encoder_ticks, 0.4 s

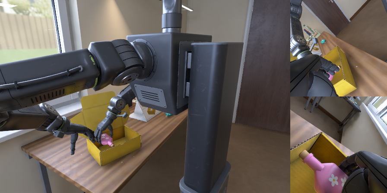R joints 69 21 -111 92 70 -26 -5, 414 50 76, -1 0 -100, 13 99 0, 54, tips 12 8 104, 17 74 105, 3 74 105, -11 74 102, -23 69 92. L joints 50 84 -85 125 111 -40 -72, 307 228 169, 0 -11 -99, -1 99 -11, 80, tips 12 7 104, 18 -85 105, 3 -86 105, -11 -86 102, -23 -82 89. Torso joints 809. Base. Camera -269 504 552, 63 -72 -29, -75 -66 -1
2835,2288,780,3096,2847,1747,1997,54,12,8,104,17,74,105,3,74,105,-11,74,102,-23,69,92,2618,2999,1082,3468,3311,1589,1224,80,12,7,104,18,-85,105,3,-86,105,-11,-86,102,-23,-82,89,809,0,0,2048

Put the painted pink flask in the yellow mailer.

2768,2242,757,2974,2909,1808,1880,39,13,38,98,17,56,104,4,65,104,-11,70,102,-23,69,92,2618,2999,1082,3468,3310,1589,1224,80,12,7,104,18,-86,105,4,-86,106,-10,-86,102,-23,-84,88,809,0,0,2048
